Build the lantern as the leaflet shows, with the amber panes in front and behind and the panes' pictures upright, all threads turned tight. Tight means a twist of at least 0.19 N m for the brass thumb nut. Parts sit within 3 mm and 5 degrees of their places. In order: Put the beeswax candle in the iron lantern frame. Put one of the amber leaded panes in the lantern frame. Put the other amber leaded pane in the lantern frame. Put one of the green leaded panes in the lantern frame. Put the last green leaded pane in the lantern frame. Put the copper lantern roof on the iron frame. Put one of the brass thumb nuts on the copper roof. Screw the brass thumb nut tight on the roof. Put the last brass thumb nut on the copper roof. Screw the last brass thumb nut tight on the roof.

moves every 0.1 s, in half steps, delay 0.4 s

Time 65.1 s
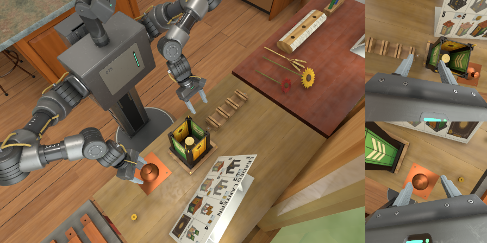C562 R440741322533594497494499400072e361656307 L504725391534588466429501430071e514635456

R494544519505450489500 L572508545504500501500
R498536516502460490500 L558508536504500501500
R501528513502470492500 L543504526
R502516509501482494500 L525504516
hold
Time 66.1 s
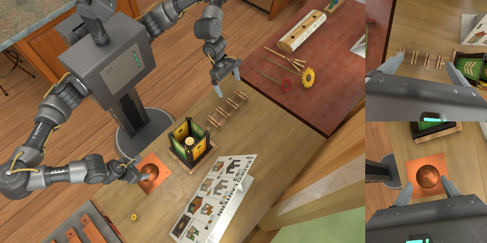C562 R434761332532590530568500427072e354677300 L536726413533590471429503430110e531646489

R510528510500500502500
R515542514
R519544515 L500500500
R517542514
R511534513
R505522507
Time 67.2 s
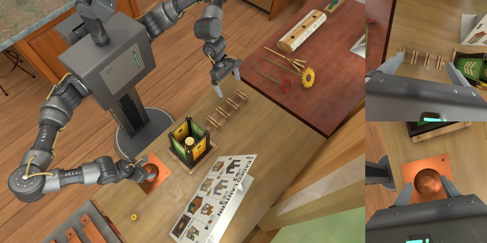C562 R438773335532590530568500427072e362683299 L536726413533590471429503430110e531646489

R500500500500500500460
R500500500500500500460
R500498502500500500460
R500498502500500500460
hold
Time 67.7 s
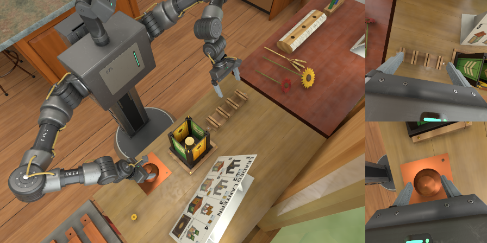C562 R438773335532590530568500427066e363682299 L536726413533590471429503430110e531646489

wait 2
R500478500
R500456500500504502500
R502432498499516504500
R503418497500530508500
R505406495500544510500
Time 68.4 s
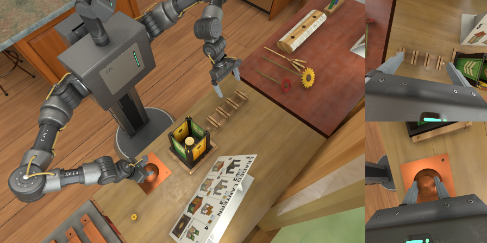C562 R438773336532590529568500426041e363682299 L536726413533590471429503430110e531646489

R508398494499552512500e499428520
R513392495497558512500e510416527
R519386496497562512500e519406535
R528384504496564507500
R537386510495564505500
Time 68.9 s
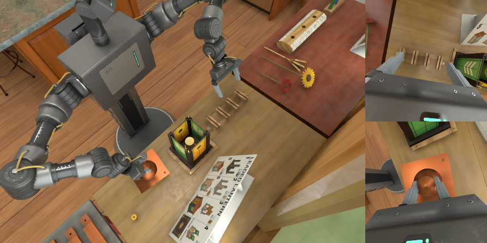C562 R438758335532592524554503416041e360673301 L536726413533590471429503430110e531646489

R548394523495564503500
R559404536494566501500
R570424555495564497500e595410577
R579442567493564494500e611418589
R582464574494560492500e620436595
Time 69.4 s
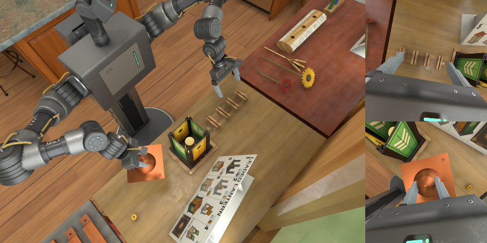C562 R443733335532595506507504400041e365653309 L536726413533590471429503430110e531646489

R580484574494556490500e622456595
R571500565494548488500e611472589
R559508555494542488500e595484579
R544510543496532491500e575494566
R534510532495524493500
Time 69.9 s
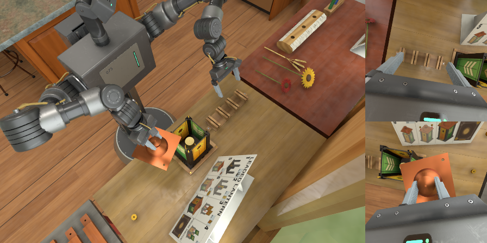C562 R460716346531594484456499410041e388633326 L536726413533590471429503430110e531646489

R518504519497514495500
hold
hold
R498496500
hold
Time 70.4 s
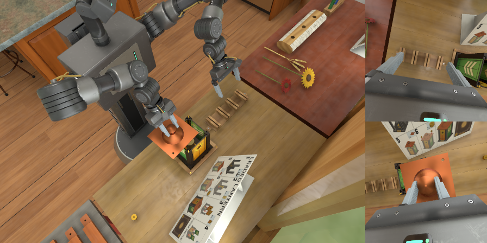C562 R474718359530590470430500429041e410629344 L536726413533590471429503430110e531646489

hold
hold
hold
R498498500
hold
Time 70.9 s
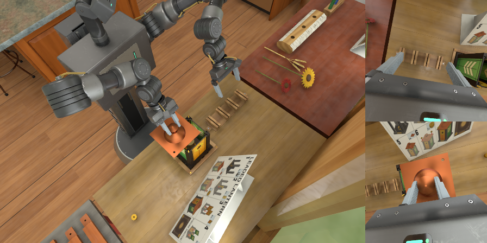C562 R475718359530590469428500431041e412630346 L536726413533590471429503430110e531646489

R502498500
R519502506
R538508513
R556514517502502500500
R563518519
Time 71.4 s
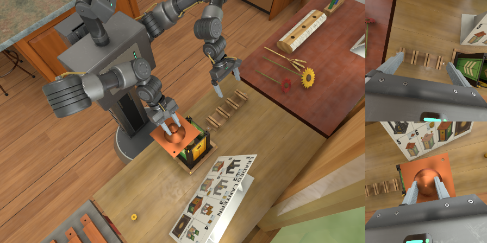C562 R475718359530590469428500430041e412630345 L536726413533590471429503430110e531646489

R552520514
R535522510500500500500
R515522506
R505524503
R500524502
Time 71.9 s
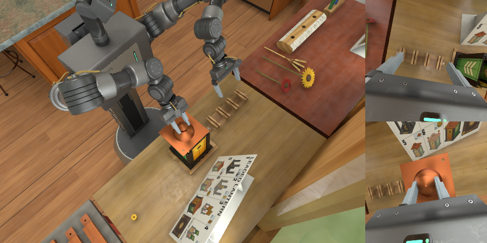C562 R486721362530590469427500431041e419633349 L537726413533590471429503430110e531646489

R498522502
R498514502
hold
R498500500500500500500
hold
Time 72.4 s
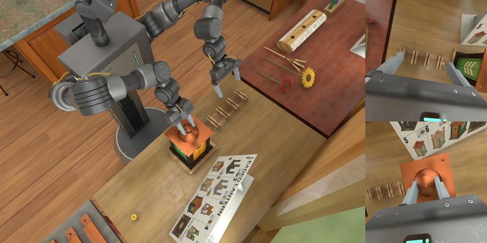C562 R489728363530590469427500431041e425638351 L536726413533590471429503430110e531646489

R500500500
hold
hold
R500502500500500500521
hold
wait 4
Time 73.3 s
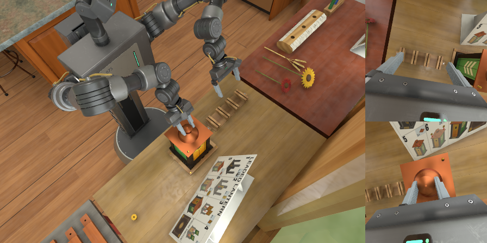C562 R489729363529590469427500431041e426639350 L536726413533590471429503430110e531646489

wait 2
R494480507e488482509
R487458513500500500484
R475434519502502500500
R462424516504504501500
R440422494508512500500
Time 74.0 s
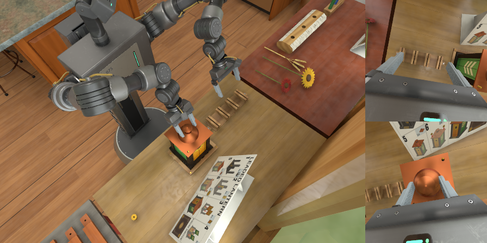C562 R489729363529590469427500431062e426639350 L536726413533590471429503430110e531646489

R420430465512518501500
R404456433516524502500e400476428
R398484409518526504500e395496412
R403512394518526504500e401518404
R412532390518526504500e409536403
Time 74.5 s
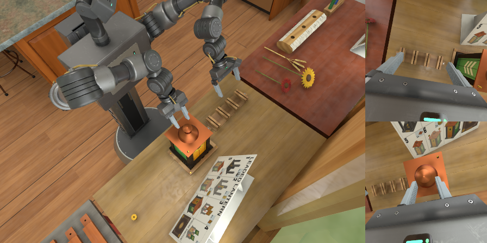C562 R482715366528591470425501433046e417630352 L536726413533590471429503430110e530646489

R422548390515526506500e418548410
R428560391515528506500e428556418
R434570393515528506500e435564424
R438576394513526505500e440568431
R442584396513526505500e448572439
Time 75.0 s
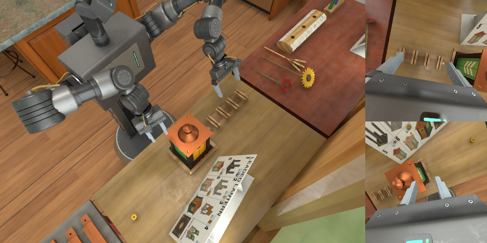C562 R460712346522595478414508450046e393630332 L536726413533590471429503430110e531646489

R445588401513526507500e455572447
R448590404513526507500e462572452
R451594407511526507500e466570459
R451598407509526506500e473570465
R453600411509526506500e480566471
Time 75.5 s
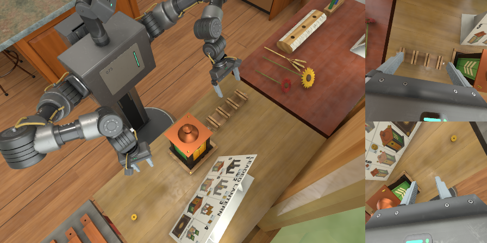C562 R444728321514598486405509471046e377645314 L536726413533590471429503430110e531646489

R454598416509524506500e486570472
R458594425509522506500e488578473
R463584438507518506500
R468574452505516505500
R477560464503514505500
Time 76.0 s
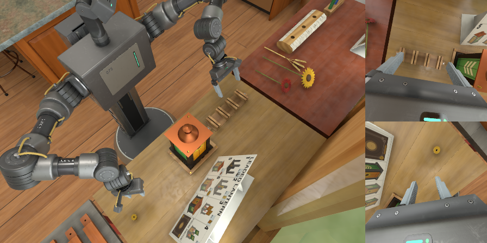C562 R432751299506600494400506493046e370662305 L536726413533590471429503430110e530646489

R483546476503510505500
R491526486502506502500e499522496
Re497514497
hold
hold
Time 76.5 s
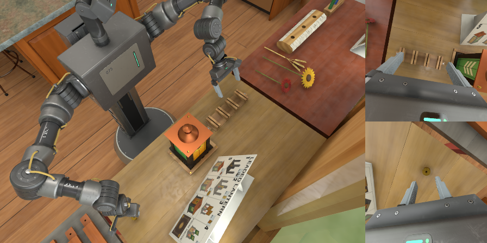C562 R423770285501600499400501508046e368676300 L536726413533590471429503430110e531646489

hold
hold
R504520501
R506540499
R504554501
R504548499
